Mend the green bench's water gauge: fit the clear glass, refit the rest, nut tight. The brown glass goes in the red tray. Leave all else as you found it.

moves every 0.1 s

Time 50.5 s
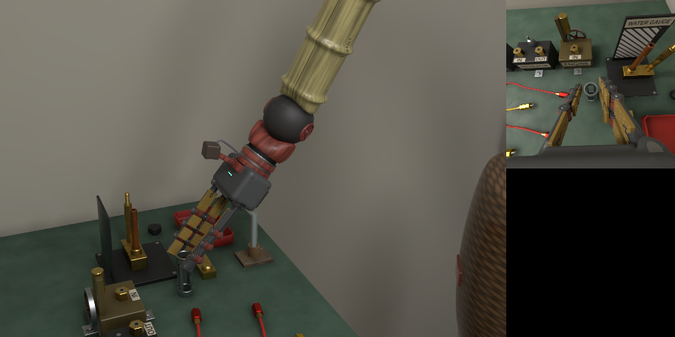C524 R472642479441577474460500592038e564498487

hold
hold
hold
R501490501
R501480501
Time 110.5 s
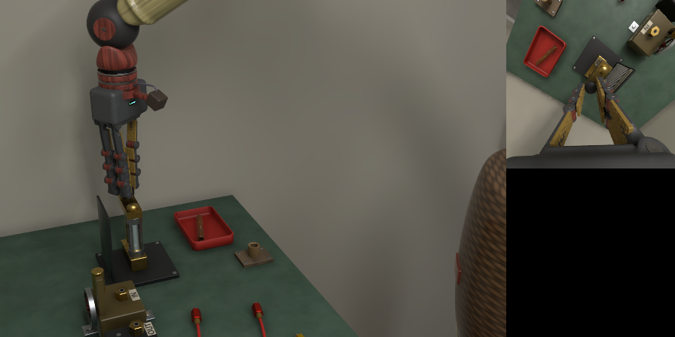C524 R442623506500600500445500416023e535503491

R501499500500555500500
R501499501500555500500
R501499501500555500500
R501499501500554500500
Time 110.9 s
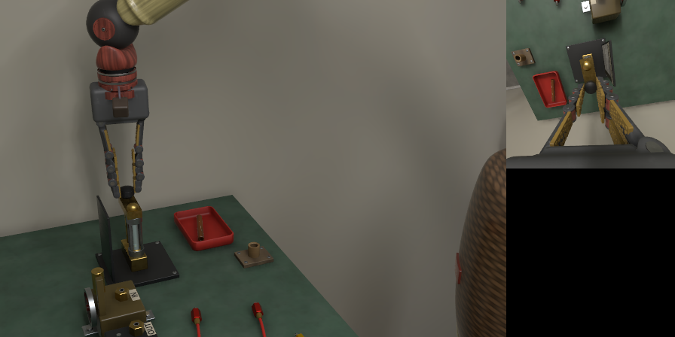C524 R442623506500600500401500483023e535504491

R501499500500554500500
R501499500500555500500
R501499501501555500500
R501499501501555500500
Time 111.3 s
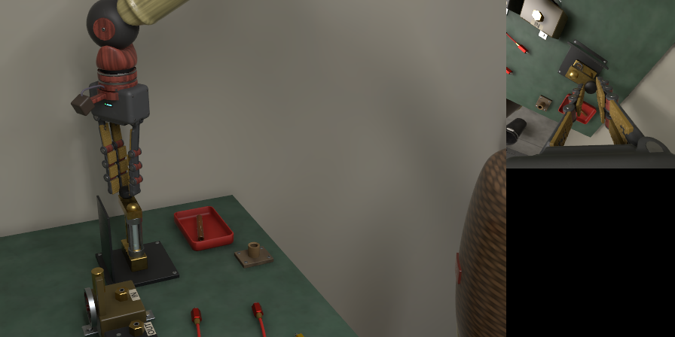C524 R442623506500600500420500560023e535504491

R501499501500554500500
R501499501500553500500
R501499501500548500500
R501499501501539500510
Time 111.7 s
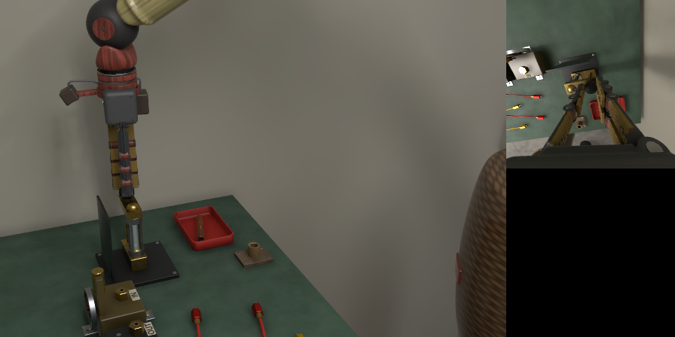C524 R442623506500600500481500598023e535504491

R501499501501522500500
R502499501500503500500
R502499501500483501500
R502498501500468501500
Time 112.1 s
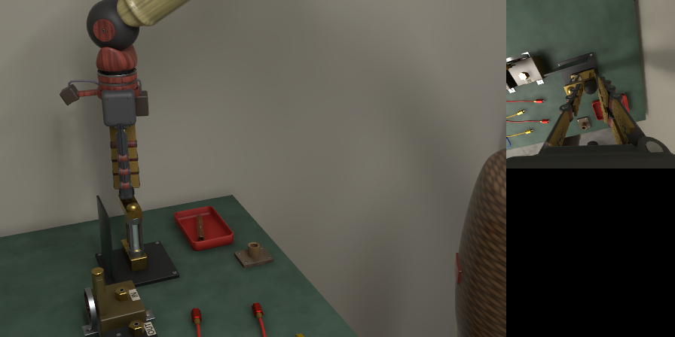C524 R442623506500600500476500597034e535504491

R501497500500457500500
R501497500500450500500
R502498500500447500500
R502498501499446500500
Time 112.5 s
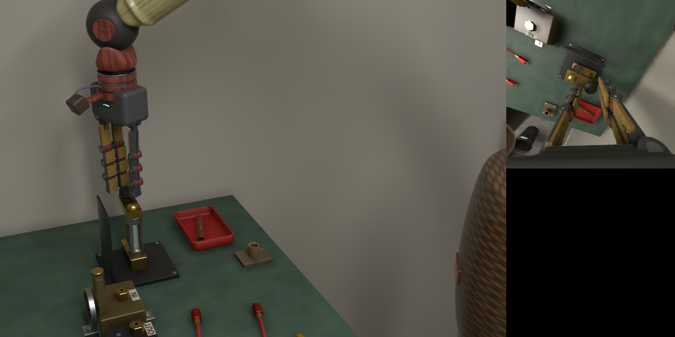C524 R442623506500600500417500556034e535504491

R502498501499446500500
R501498502500447500500
R501498501500447501500
R501498500499446500500
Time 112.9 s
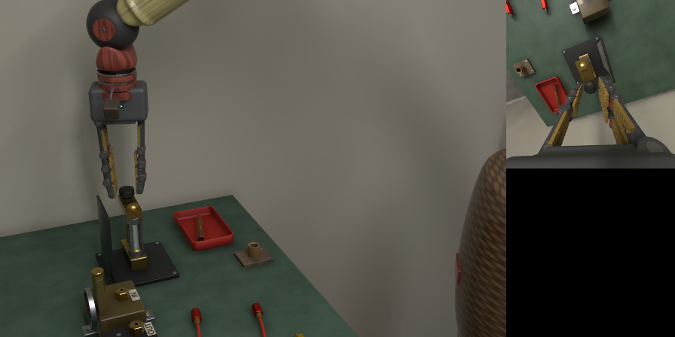C524 R442623506500600500402500479034e535504491

R502498501499446500500
R502498501500446500500
R501498501500446501500
R501498500500447500500
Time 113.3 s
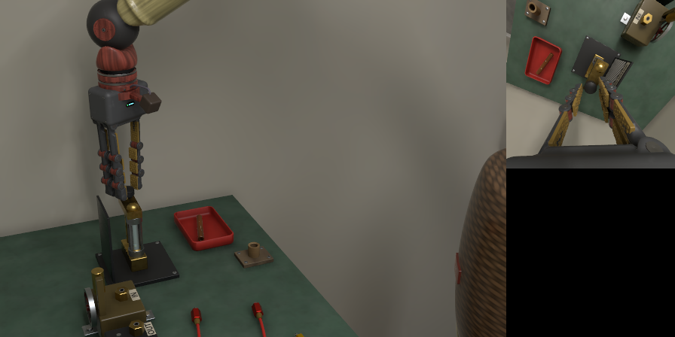C524 R442623506500600500447500415034e535504491

R502498501500447500500
R501498501499446500500
R501498501499446500500
R502498501500446500500
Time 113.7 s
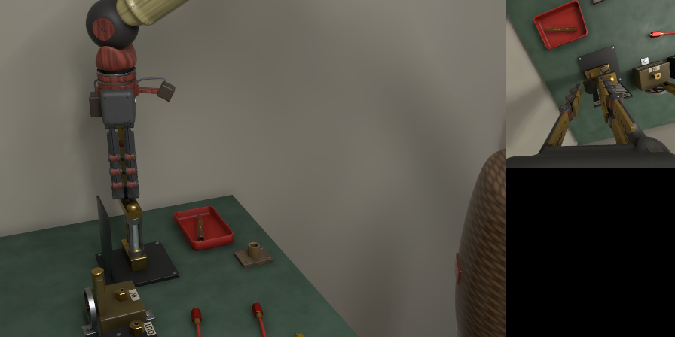C524 R442623506500600500524500403034e535504491

R502498500500446501500
R501498500500447501500
R501498501500447500500
R502499501500446500500
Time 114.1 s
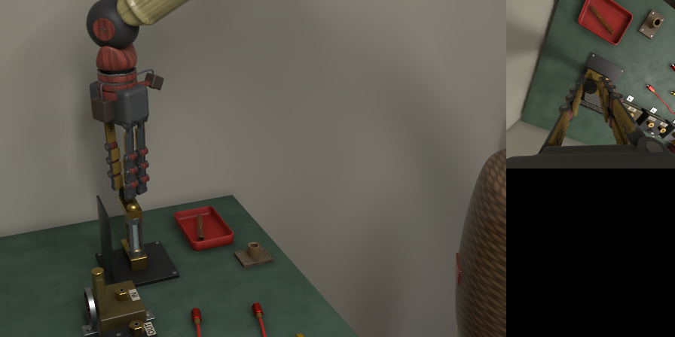C524 R442623506500600500581500442034e535504491

R501499501499446500500
R501498501499447500500
R502498501500447500500
R502498500500446501500
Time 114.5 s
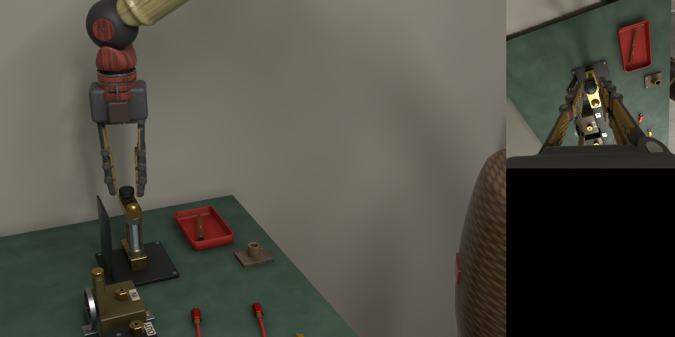C524 R442623506500600500596500527034e535504491

R501498500500446501500
R501498501500447500467
R502498501500453500500
R502498501499462500500
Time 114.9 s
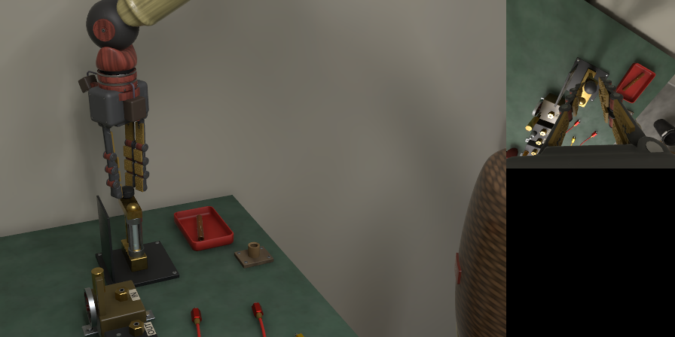C524 R442623506500600500553500585034e535504491

R502498501499478500500
R501498500500492500500
R501498500
hold
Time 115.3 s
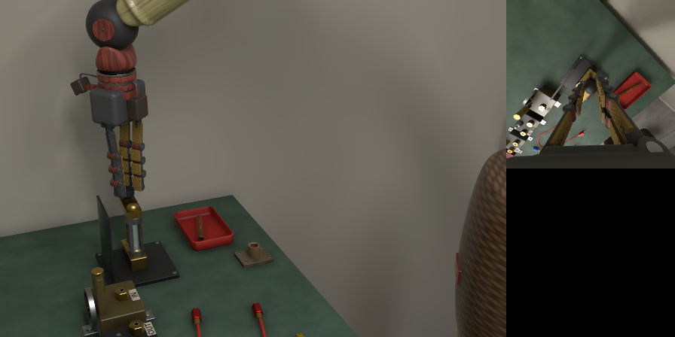C524 R442623506500600500541500591024e535504491

hold
hold
hold
hold
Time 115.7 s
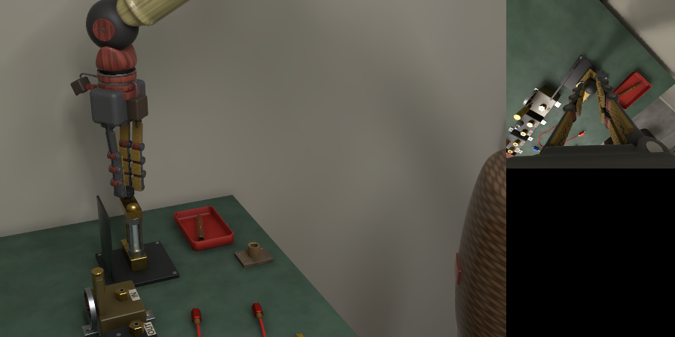C524 R442623506500600500541500591023e535504491

R502498502
hold
hold
R502497502500516500500
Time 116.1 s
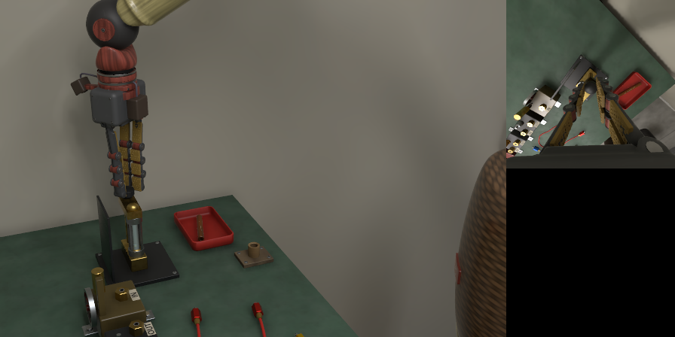C524 R442623506500600500544500590023e535504491

R502497502500533500500
R502497502500545500500
R502497502500551500500
R502497501501554500500
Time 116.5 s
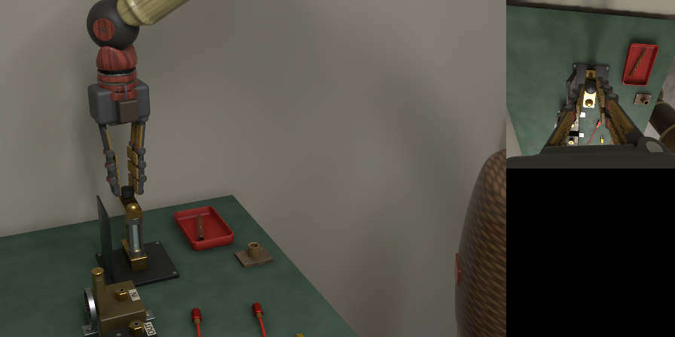C524 R442623506500600500591501542023e535504491

R502497501501555500500
R502498501500556500500
R502498501500555499500
R502498501500555499500
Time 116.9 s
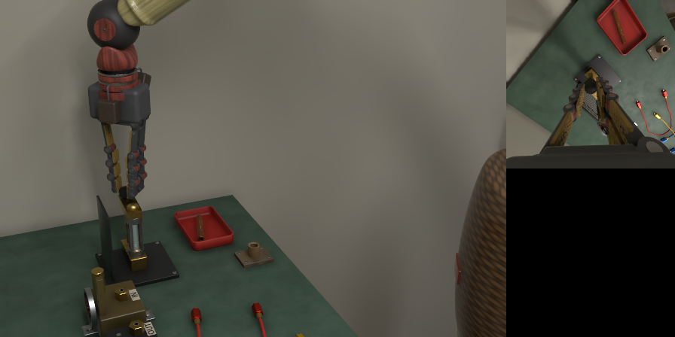C524 R442623506499600500593501462023e535504491

R502498501500555499500
R502498501500554499500
R502498501500554499500
R502498501500555499500
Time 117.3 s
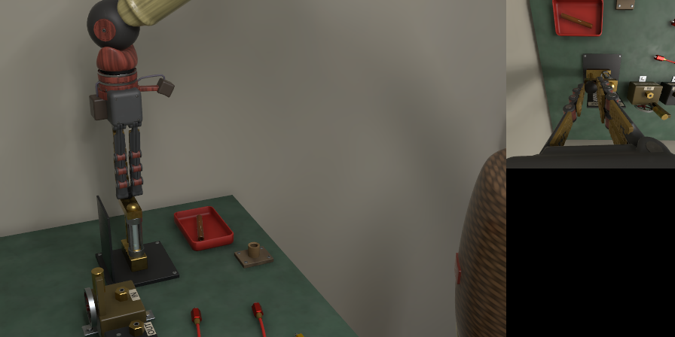C524 R442623506500600500536500407023e535504491

R502498501500555500500
R502498501500555500500
R502498501500555500500
R502498501500554500500
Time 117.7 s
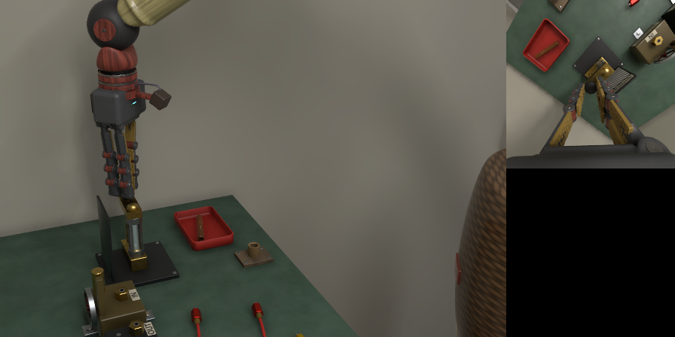C524 R442623506500600500457500410023e535504491

R502498501500554500500
R502498501500555500500
R501498501500555500500
R501498501500555500500
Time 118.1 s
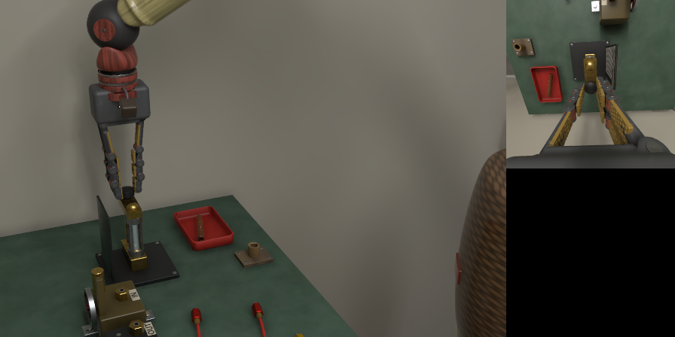C524 R442623506500600500409500460023e535504491

R501498501500555500500
R501498501500556500500
R502498502501556500500
R502498502501556500500
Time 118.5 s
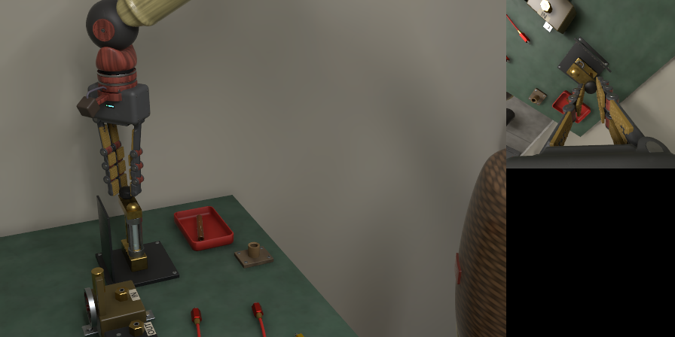C524 R442623506500600500412500547024e535504491

R501498501500555500500
R502498502500550501500
R502498502501541501500
R503498502501524500500
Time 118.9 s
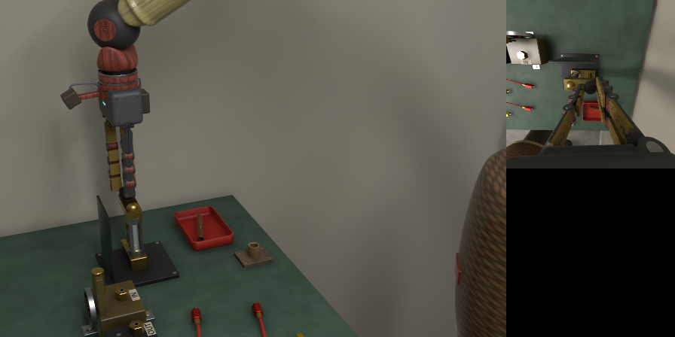C524 R442623506499600500458500591024e535504491

R502498501500510499500
hold
Re493501500
hold
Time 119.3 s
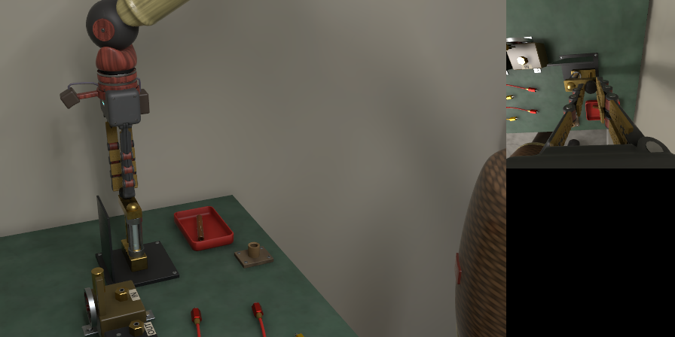C524 R442623506500600500462500592023e535504491

hold
R501498502500500501513
hold
hold
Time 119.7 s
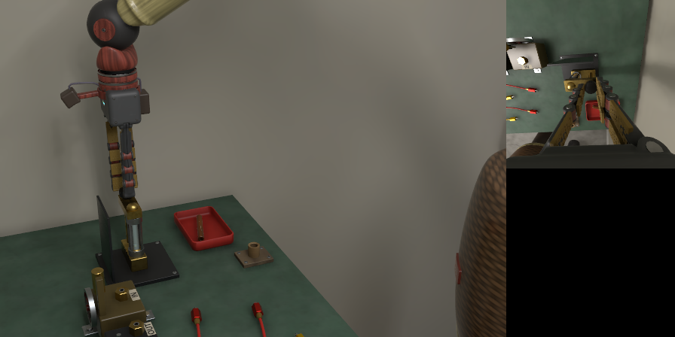C524 R442623506500600499462501592023e535503491

hold
hold
hold
hold
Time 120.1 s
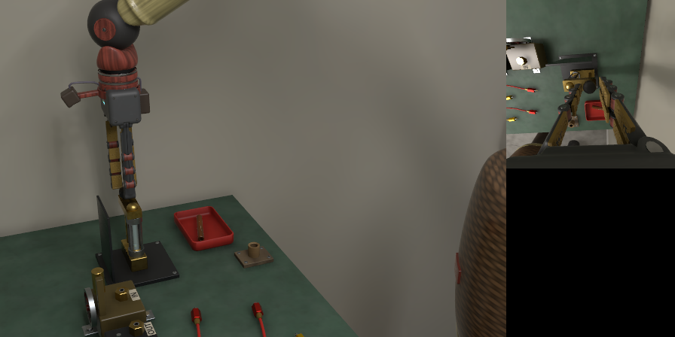C524 R442623507500600500462500592036e535503491

R502498499
R502496500
R502488500
R502479501
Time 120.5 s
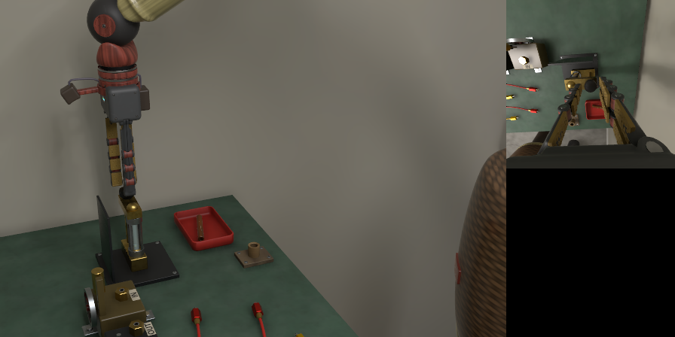C524 R442620506500600500462500592036e535502491

R505472501499500502500
R511471502498500505524
R519477502496500510500
R525484502494499513500
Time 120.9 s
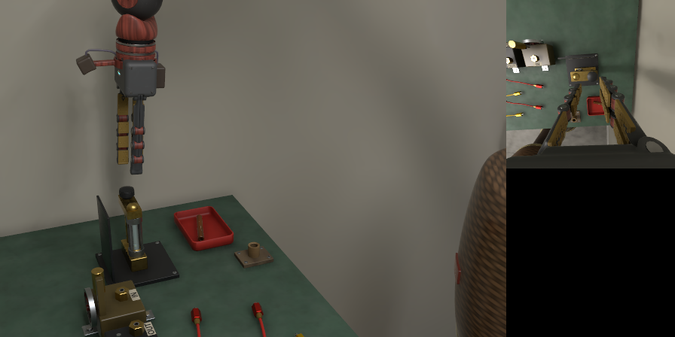C524 R448611506489599496461500592039e544491491

R529489503493499515500
R529490503492499516500
R529490503492500516500
R527490503493500515500
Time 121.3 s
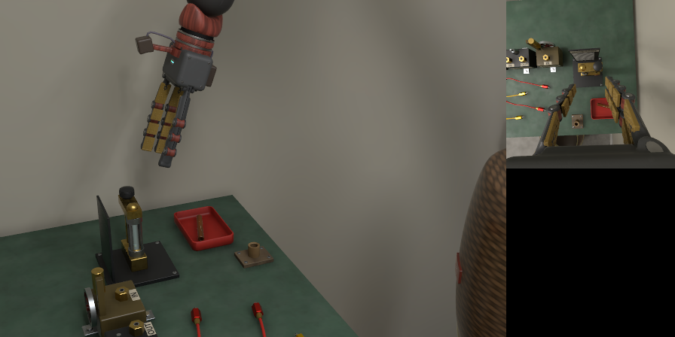C524 R460607508466593485461500592060e561477495

R522492502495499511500
R516494501497499508500
R508497501498500504500
hold
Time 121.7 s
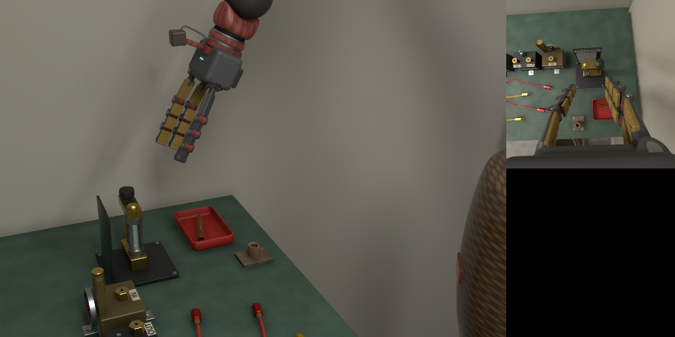C524 R465605508457588481460500592060e570474496

hold
hold
hold
hold
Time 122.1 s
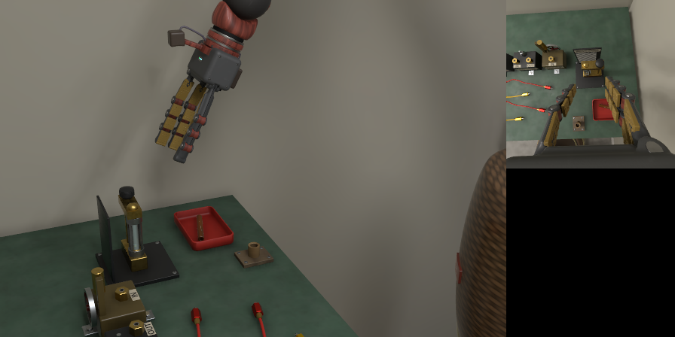C524 R465605508457588481460500592060e570474496

R502497499
R501498499
hold
hold
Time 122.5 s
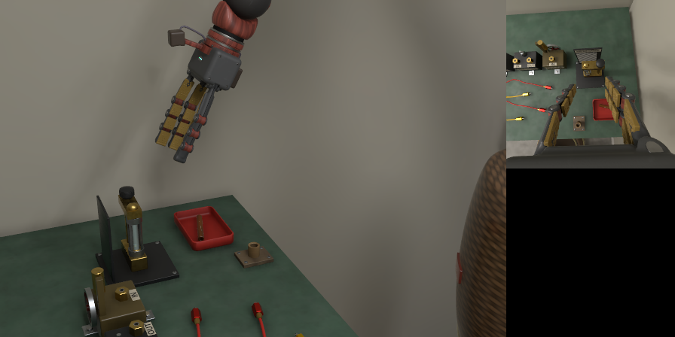C524 R465605508457588481460500592060e570474496

hold
hold
hold
hold
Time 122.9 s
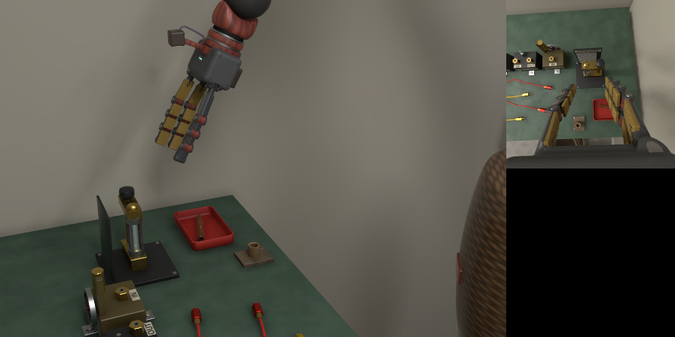C524 R465605508457588481460500592060e570473496

hold
hold
hold
hold
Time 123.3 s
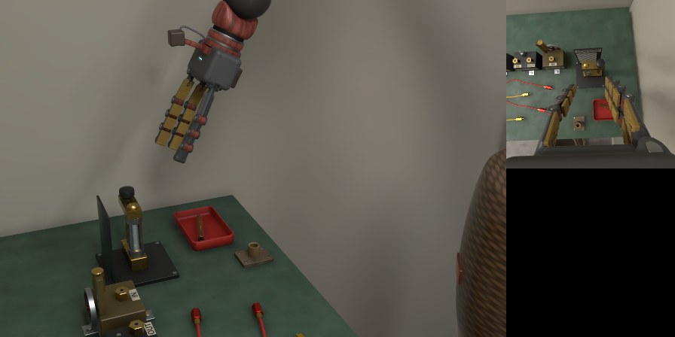C524 R465605508457588481460500592060e570473496

done
